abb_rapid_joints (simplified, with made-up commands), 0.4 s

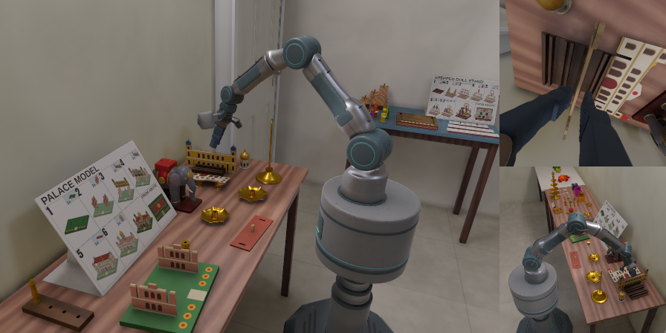R joints 26 40 89 14 33 -33, 661 -276 139, 34 -2 -94, 7 100 0, 18. Torso joints 151. Base. Camera 222 1246 778, 16 -89 -43, -98 -19 3
MoveAbsJ [26.5,40.2,89.1,14.3,33.1,-33.4], v10, fine, tool0;
g_MoveTo 18.0;
Set_torso [151.2];
Set_base [0.0,0.0,0.0];

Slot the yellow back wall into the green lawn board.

MoveAbsJ [26.0,45.1,86.8,14.9,30.3,-33.9], v150, fine, tool0;
Set_base [-0.1,0.0,0.0];
